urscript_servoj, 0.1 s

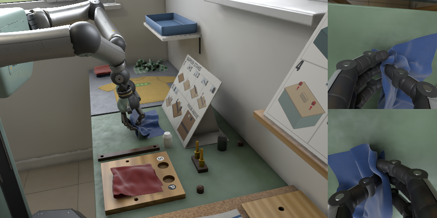R joints 96 -2 -117 87 -61 -2 -13, 512 66 55, 15 4 -99, -97 -21 -15, 0, tips 0 -8 143, 23 -1 144, 0 9 147, -23 -3 145. L joints 100 46 -124 115 -60 -14 -14, 486 251 53, 15 3 -99, 97 18 16, 0, tips 0 12 144, 23 0 145, 0 -5 147, -23 3 145. Torso joints 733. Base. Camera 635 -1060 662, 0 90 -43, 100 -3 -6
servoj([1.6688, -0.0352, -2.0461, 1.5227, -1.0583, -0.0303, -0.2225]) # right
rq_move(255) # right
set_thumb([0.000, -0.008, 0.143]) # right
set_index([0.023, -0.001, 0.144]) # right
set_middle([0.000, 0.009, 0.147]) # right
set_ring([-0.023, -0.003, 0.145]) # right
servoj([1.7382, 0.7991, -2.1663, 2.0030, -1.0515, -0.2424, -0.2428]) # left
rq_move(255) # left
set_thumb([0.000, 0.012, 0.144]) # left
set_index([0.023, 0.000, 0.145]) # left
set_middle([0.000, -0.005, 0.147]) # left
set_ring([-0.023, 0.003, 0.145]) # left
set_torso([0.733])
set_base([0.000, 0.000, 0.0000])

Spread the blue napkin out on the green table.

servoj([1.6271, -0.0393, -2.0593, 1.5222, -1.0599, -0.0207, -0.2195]) # right
set_thumb([0.000, -0.003, 0.140]) # right
set_middle([0.000, 0.003, 0.145]) # right
set_ring([-0.023, -0.005, 0.144]) # right
servoj([1.6885, 0.7905, -2.1723, 1.9921, -1.0358, -0.2293, -0.2453]) # left
set_thumb([0.000, 0.005, 0.141]) # left
set_index([0.023, 0.001, 0.144]) # left
set_middle([0.000, 0.002, 0.144]) # left
set_ring([-0.023, 0.005, 0.144]) # left
